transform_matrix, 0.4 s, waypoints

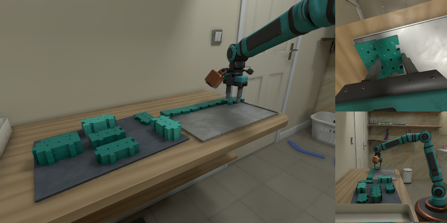R 719 -264 37, 0 0 -100, -100 6 0, 55. Camera 177 508 316, 77 -52 -36, -57 -82 -2
matrix: -0.056 -0.998 -0.002 0.719 -0.998 0.056 0.002 -0.264 -0.001 0.002 -1.000 0.037; gripper: 0.055

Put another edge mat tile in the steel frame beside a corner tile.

matrix: -0.056 -0.998 -0.002 0.719 -0.998 0.056 0.002 -0.263 -0.002 0.002 -1.000 0.034; gripper: 0.047
